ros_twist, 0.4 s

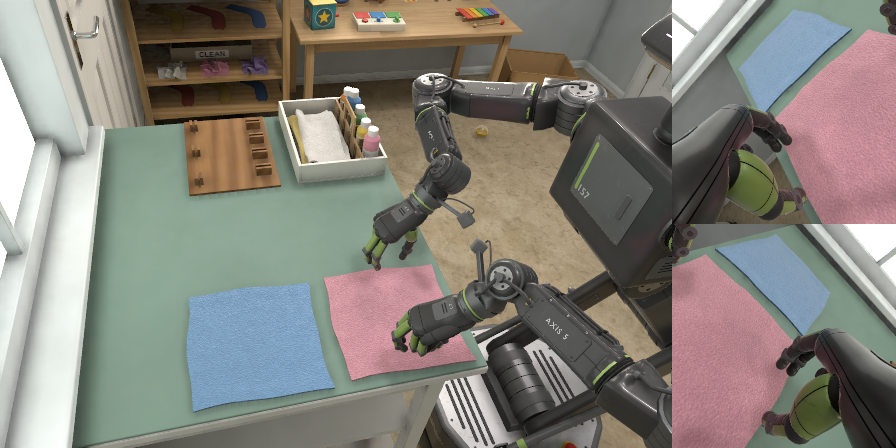R 472 -81 866, 2 0 -100, 98 18 2, 49, tips 15 15 124, 24 79 125, 6 79 125, -10 40 66, -21 39 59. L 476 127 867, 2 1 -100, -99 16 -2, 49, tips 15 -15 124, 24 -79 126, 7 -79 125, -10 -41 65, -22 -39 60. Base. Camera 805 594 1682, -21 -68 -70, -97 22 7

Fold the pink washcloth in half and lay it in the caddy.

right_twist: {linear: {x: 0.019, y: -0.002, z: -0.047}, angular: {x: 0.00, y: 0.00, z: 0.00}}
right_gripper: {position: 0.050}
right_thumb: {thumb_x: 0.000, thumb_y: 0.000, thumb_z: 0.000}
right_index: {index_x: 0.000, index_y: 0.000, index_z: 0.000}
right_middle: {middle_x: 0.000, middle_y: 0.000, middle_z: 0.000}
right_ring: {ring_x: 0.000, ring_y: 0.000, ring_z: 0.000}
right_little: {little_x: 0.000, little_y: 0.000, little_z: 0.000}
left_twist: {linear: {x: 0.017, y: 0.002, z: -0.048}, angular: {x: 0.00, y: 0.00, z: 0.00}}
left_gripper: {position: 0.050}
left_thumb: {thumb_x: 0.000, thumb_y: 0.000, thumb_z: 0.000}
left_index: {index_x: 0.000, index_y: 0.000, index_z: 0.000}
left_middle: {middle_x: 0.000, middle_y: 0.000, middle_z: 0.000}
left_ring: {ring_x: 0.000, ring_y: 0.000, ring_z: 0.000}
left_little: {little_x: 0.000, little_y: 0.000, little_z: 0.000}
cmd_vel: {linear: {x: 0.000, y: 0.000}, angular: {z: 0.000}}
